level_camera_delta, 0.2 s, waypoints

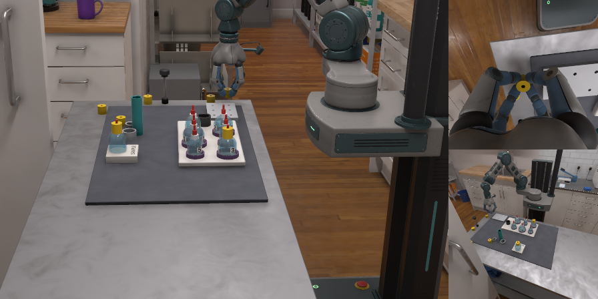R 22 691 2198, 0 100 0, -74 0 -67, 19, tips 0 -19 156, 19 0 156, 0 19 157, -19 0 156. Camera 743, 1 38 93, 100 -2 0

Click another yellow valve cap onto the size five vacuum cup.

R490470460500499500485t500519490i472500482m500471481r528500482
